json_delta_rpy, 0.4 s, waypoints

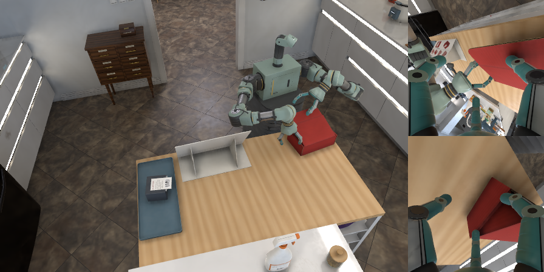R 489 -161 87, 1 25 -97, 1 97 25, 101, tips 0 -58 147, 52 28 146, -50 29 147. L 403 -37 209, 5 -72 -69, -11 69 -72, 120, tips 0 68 146, 59 -34 147, -59 -34 146. Base. Camera 1441 -966 1370, -67 19 -72, 35 93 -8

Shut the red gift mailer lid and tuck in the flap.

{"right": {"position": {"x": -0.8, "y": -0.2, "z": -16.1}, "rotation": {"roll": -2.3, "pitch": 0.1, "yaw": 0.4}, "grip": 0.60, "thumb": {"thumb_x": 0.0, "thumb_y": 0.2, "thumb_z": 0.0}, "index": {"index_x": -3.1, "index_y": -10.0, "index_z": 1.9}, "middle": {"middle_x": 2.0, "middle_y": -0.9, "middle_z": 0.0}}, "left": {"position": {"x": -25.0, "y": -6.3, "z": -68.6}, "rotation": {"roll": 0.2, "pitch": 2.2, "yaw": -2.4}, "thumb": {"thumb_x": 0.0, "thumb_y": 0.0, "thumb_z": 0.3}, "index": {"index_x": 0.8, "index_y": 0.0, "index_z": 0.2}, "middle": {"middle_x": -0.8, "middle_y": -0.4, "middle_z": -0.2}}, "base": {"forward": 0.0, "left": 0.2, "turn_left": 0.0}}
